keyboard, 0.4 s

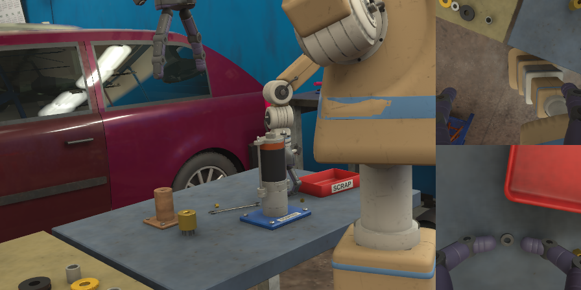R 159 470 1537, 0 100 0, 65 0 -76, 26, tips 0 -22 130, 0 21 130. L -66 43 930, 0 100 0, 43 0 90, 126, tips 0 75 146, 0 -74 147. Base. Camera 470, -1 19 98, 100 7 0

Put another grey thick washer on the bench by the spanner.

R> r47 s10 x1
